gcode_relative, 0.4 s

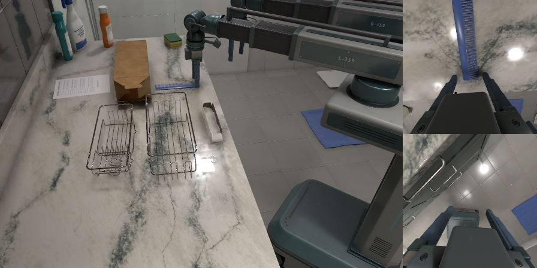R 656 -54 22, 0 0 -100, 0 -100 0, 80. L 665 238 21, 0 0 -100, 70 -71 0, 62. Camera -34 1176 689, 45 -63 -63, -81 -58 1

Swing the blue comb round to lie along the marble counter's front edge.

T1 G91 G1 X0.4 Y0.6 Z-6.6
T2 G91 G1 X0.3 Y0.6 Z-6.1
